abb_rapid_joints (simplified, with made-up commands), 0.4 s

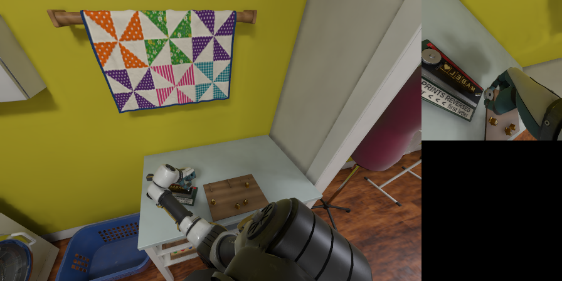R joints 18 4 78 -36 -88 51, 453 -374 90, -27 -16 -95, 51 -86 0, 12, tips 15 27 124, 15 65 125, 7 45 62, -10 43 56, -22 41 51. Torso joints 456. Base. Head -50 39. Camera 48 -68 771, 51 -59 -63, -76 -65 0
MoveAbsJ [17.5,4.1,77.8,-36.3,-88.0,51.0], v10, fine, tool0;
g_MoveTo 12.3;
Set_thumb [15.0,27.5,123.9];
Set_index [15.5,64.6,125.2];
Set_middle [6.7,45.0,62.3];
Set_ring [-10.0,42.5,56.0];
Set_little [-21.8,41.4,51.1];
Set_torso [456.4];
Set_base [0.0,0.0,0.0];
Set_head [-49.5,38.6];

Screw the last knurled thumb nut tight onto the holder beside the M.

MoveAbsJ [18.0,3.4,75.7,-36.5,-86.2,52.0], v30, fine, tool0;
g_MoveTo 0.0;
Set_thumb [16.2,37.9,122.0];
Set_index [17.0,53.6,122.1];
Set_middle [6.7,45.0,62.2];
Set_ring [-10.1,42.7,55.6];
Set_little [-21.0,40.7,51.2];
Set_base [0.2,0.0,0.0];
